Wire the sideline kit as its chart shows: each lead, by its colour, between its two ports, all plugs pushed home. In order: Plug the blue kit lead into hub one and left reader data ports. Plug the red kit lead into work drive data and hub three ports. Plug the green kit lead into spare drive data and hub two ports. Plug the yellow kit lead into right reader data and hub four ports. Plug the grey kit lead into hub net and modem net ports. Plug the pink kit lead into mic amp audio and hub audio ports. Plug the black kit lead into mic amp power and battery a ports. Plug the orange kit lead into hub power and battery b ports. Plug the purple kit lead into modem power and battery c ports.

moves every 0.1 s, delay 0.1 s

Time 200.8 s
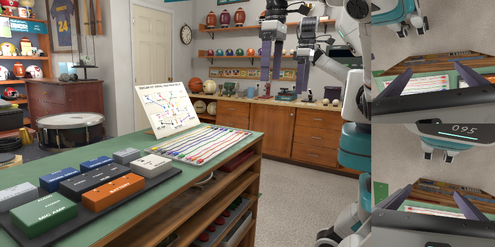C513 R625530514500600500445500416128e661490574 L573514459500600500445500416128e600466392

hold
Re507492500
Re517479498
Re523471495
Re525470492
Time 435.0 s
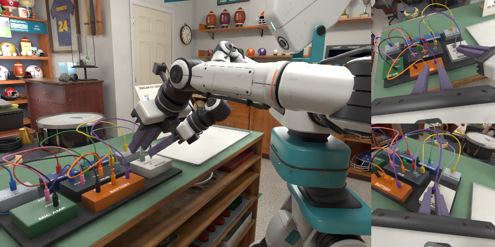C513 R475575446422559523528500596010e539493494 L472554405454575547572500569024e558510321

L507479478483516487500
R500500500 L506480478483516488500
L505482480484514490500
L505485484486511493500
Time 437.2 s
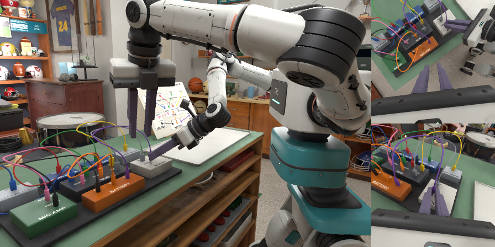C513 R474578447422558523528500596010e536500495 L476542392487596527590500544024e546496334

R500505500
R500506501
R500507501e497508502
R500508501e495513504
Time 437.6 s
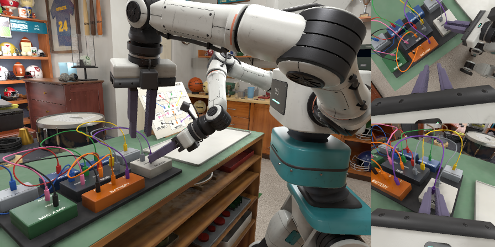C513 R474579446421557523528501596010e535502495 L476542392487596527590500544024e546496334

R500509501e496511504
R500511501e497510503
R500511501e497510501
R500510501e498506500
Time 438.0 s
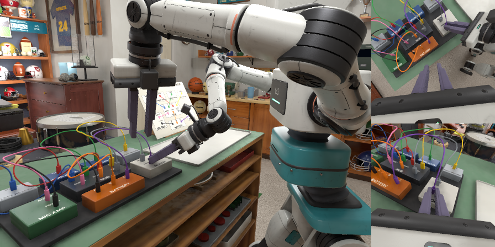C513 R474580446421556523528501596010e534505496 L476542392487596527590500544024e546496334

hold
R500510501500500497500
hold
hold
R500505501
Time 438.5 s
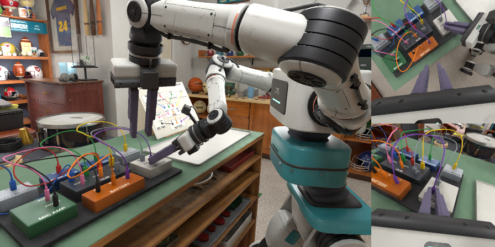C513 R474580446420556523528501596010e534505496 L476542392487596527590500544024e546496334

R500501501500500497515
R500500501500500498514
hold
hold
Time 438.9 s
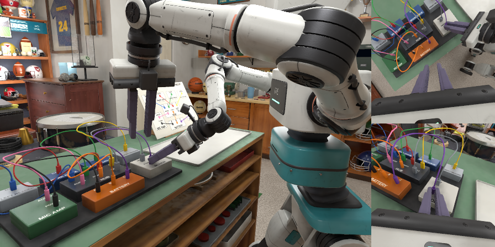C513 R474580446421557523528500596010e534505496 L476542392487596527590500544024e546496334

hold
hold
R501499499
R506493498
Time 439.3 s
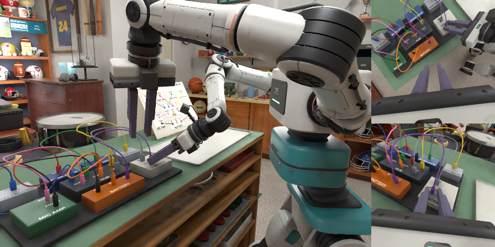C513 R474580447422558523528500596024e534505496 L476542392487596527590500544024e546496334

R512486496
R516477495
R518469494500500499500
R517461494499500497500
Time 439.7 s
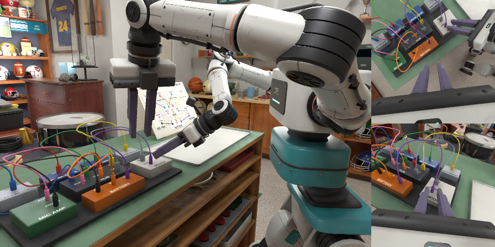C513 R481571445422558523528500596024e536499497 L476542392487596527590500543024e546496334

R515456495498500494500
R513454496497500489500
R510455497496501485500
R508460497495501484500
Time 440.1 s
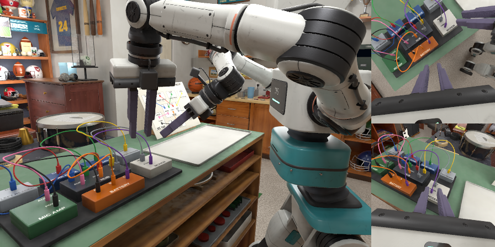C513 R487551443432570520528500596024e540489503 L476542392487596527590500543024e546496334

R507468498495500486500
R504482499497499492500
hold
hold
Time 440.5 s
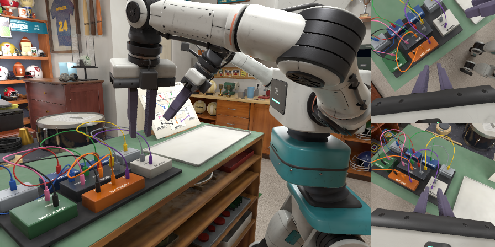C513 R489542442442580516527500596024e541487505 L476542392487596527590500544024e546496334

hold
hold
hold
hold
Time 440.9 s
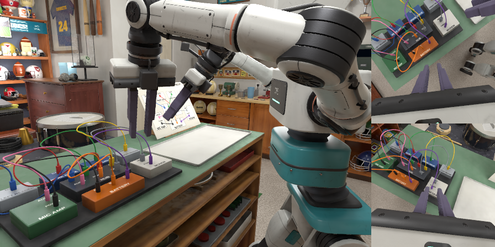C513 R489542442442580517528500596024e541487505 L476542392487596527590500544024e546496334

hold
hold
hold
hold
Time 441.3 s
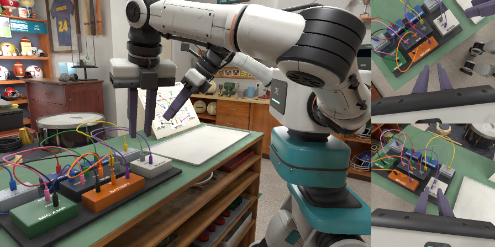C513 R489542442442579517528500596024e541487505 L476542392487596527590500544024e546496334

done
